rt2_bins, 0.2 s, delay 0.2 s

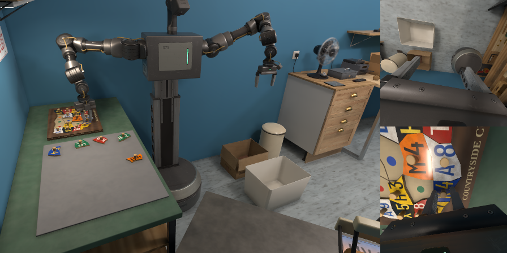R 111 -558 33, 0 0 -100, -34 94 0, 30. L 360 522 257, 0 0 -100, 0 -100 0, 110. Base. Camera 1589 -471 718, -82 33 -46, 35 93 4

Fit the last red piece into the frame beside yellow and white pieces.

0 134 129 140 128 128 128 185 128 128 128 128 128 128 0 128 128 128
